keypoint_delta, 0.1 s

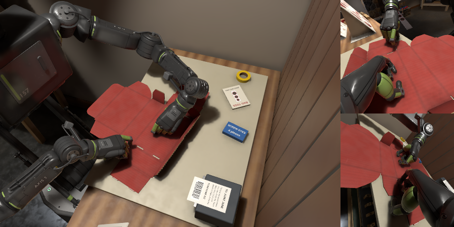R -207 882 462, 15 98 9, 87 -18 47, 29, tips 16 17 107, 16 77 107, 6 44 74, -10 40 66, -21 39 59. L -73 884 577, -35 91 23, 55 0 83, 13, tips 18 -27 106, 17 -67 107, 6 -43 75, -10 -40 66, -22 -39 60. Base. Camera 895, -3 81 58, 100 3 0

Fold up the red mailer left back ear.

R503501502496500499504498503t500500500m500500500r500500500l500500500 L499512500501498505496498498t494500502i498498502m500500500r500500500l500499500 B500500500
